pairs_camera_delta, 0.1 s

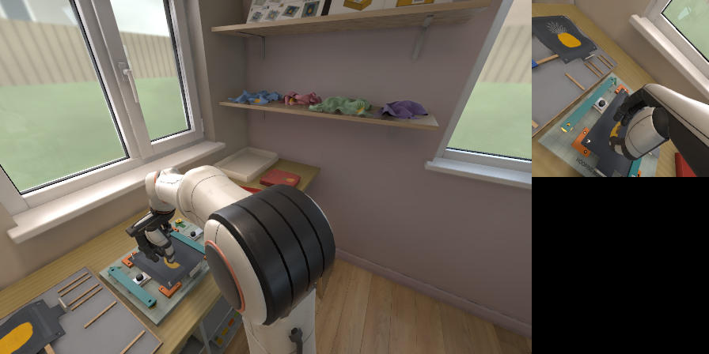R -335 259 669, 18 89 42, -90 -3 44, 36, tips 21 38 177, 34 94 178, 8 95 178, -14 57 94, -31 56 85. Base. Camera 1452, 0 -87 -49

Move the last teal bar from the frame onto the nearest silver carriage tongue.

position x=+6 y=-6 z=+9 rotation rx=+0.5 ry=+8.1 rz=+4.5 grip=+1 thumb thumb_x=+0 thumb_y=+0 thumb_z=+0 index index_x=+0 index_y=+0 index_z=+0 middle middle_x=+0 middle_y=+0 middle_z=+0 ring ring_x=+0 ring_y=+0 ring_z=+0 little little_x=+1 little_y=+0 little_z=-1 | base forward=+0 left=+0 turn_left=+0.0
